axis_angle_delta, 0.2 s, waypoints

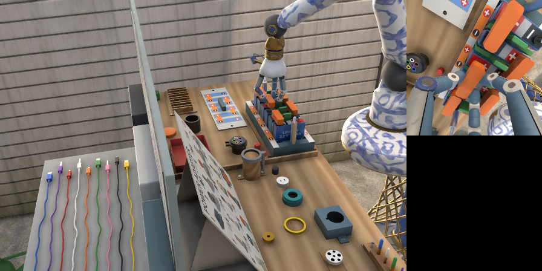R 434 -142 139, 2 1 -100, -100 -3 -2, 24, tips 0 -25 146, 13 9 146, -16 10 145. Base. Camera 858 1107 838, -12 -83 -54, -98 17 -5

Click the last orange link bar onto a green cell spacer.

position: -0.1 0.0 -0.4; rotation: -0.02 -0.96 0.27 0.6; gripper: 1.0; thumb: 0.0 0.4 -0.1; index: -0.3 -0.6 -0.2; middle: 0.0 -0.2 0.0
base: 0.0 0.0 0.0
